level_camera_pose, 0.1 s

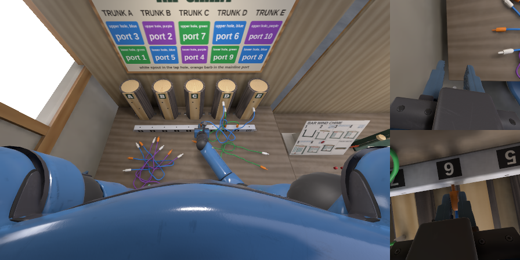R 43 813 465, -1 54 84, -100 0 -1, 14. L -549 646 111, -22 84 50, 92 35 -19, 35. Base. Head 0 62. Camera 1738, 0 88 47, 100 0 0
R511703366499554584400500499014 L363661278478584550592535481035 B500500500 E500500

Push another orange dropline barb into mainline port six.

R511704366499554584400500499000
